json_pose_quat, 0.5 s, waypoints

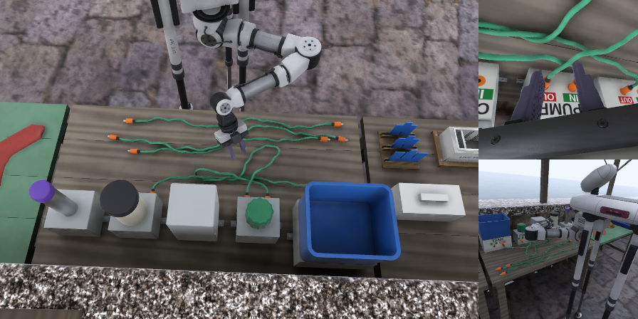R 666 -12 930, 49 15 -86, -29 96 0, 34. Base. Camera 1189 -168 2139, -38 12 -92, 26 97 2
{"arm": {"position": [0.666, -0.012, 0.930], "rotation": [0.260, -0.140, 0.955, 0.038], "gripper": 0.034}, "base": [0.000, 0.000, 0.000]}

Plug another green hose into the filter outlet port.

{"arm": {"position": [0.650, 0.192, 0.918], "rotation": [0.248, -0.304, 0.916, 0.086]}}
